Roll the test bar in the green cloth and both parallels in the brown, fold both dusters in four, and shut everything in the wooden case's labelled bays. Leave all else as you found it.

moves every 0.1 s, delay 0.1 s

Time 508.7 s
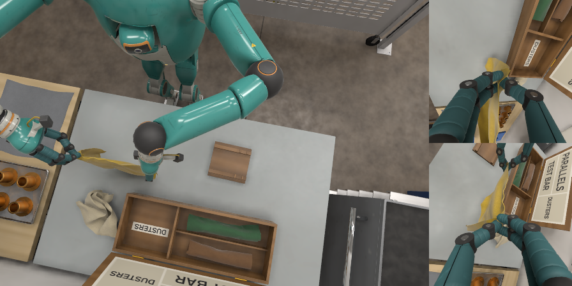C581 R399660267548581467517454413000t500494644i512502646m488501645e328643340 L447679259478595478497477403000t500505646i512497647m488498647e524635310

R499504499505510489500 L505489496499503495500
R499505499506510489500 L504489497499502495500
R499505500506509490500 L503489497499502495500
R499505500506509490500 L503490497499503495500
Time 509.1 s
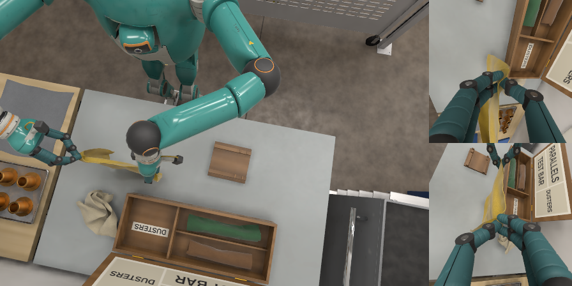C581 R398661266555576465499459409000t500494644i512502646m488501645e325647342 L449674258483596477492475403000t500505646i512497647m488498647e521632310

R500505499506509489500 L504489497499503495500
R500505499506510489500 L504488497499502495500
R499505500506510489500 L503489497499502495500
R499504500506509489500 L502489497499502496500
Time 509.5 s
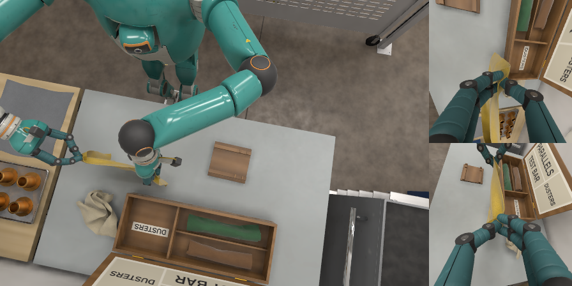C581 R398664266562569463478471407000t500494644i512502647m488501645e322652344 L451669257490597476486475404000t500505646i512497647m488498647e519629310

R499504499505508490500e493505505 L501490498500502496500
R500503499504507492500e494503505 L501492498500502496500
R500503500504505494500 L500494499
R500501500502503496500 L500496499499501498500
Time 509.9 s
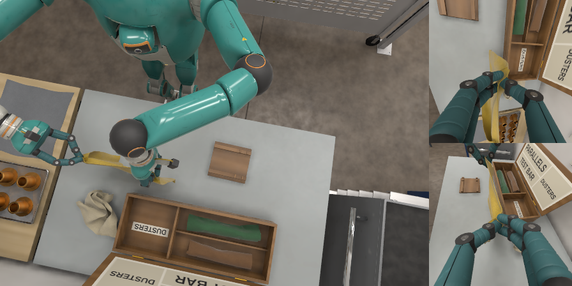C581 R398665266567563461464481409000t500494644i512502647m488501645e319655346 L451665256495597476482475405000t500505646i512497646m488497647e516627309

R500501500501502498500
L500500500
hold
hold
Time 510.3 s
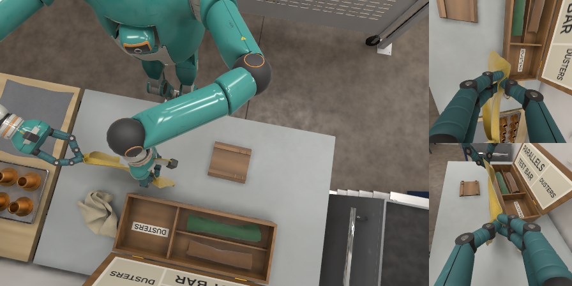C581 R398665266568562460461483409000t500494644i512502647m488501645e318655347 L451665256496597475481475405000t500505646i512497646m488497648e515627309

hold
hold
hold
hold
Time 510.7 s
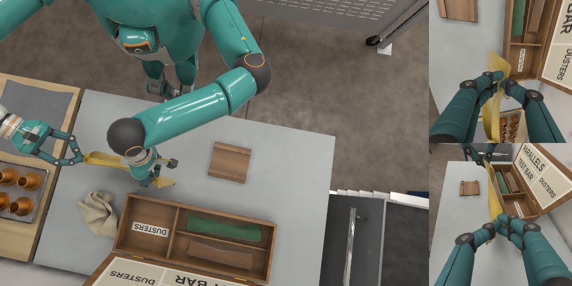C581 R398665266568562460461483409000t500494644i512502647m488501645e318655347 L451665256496597475481475405000t500505646i512497646m488497648e515627309

hold
hold
hold
hold
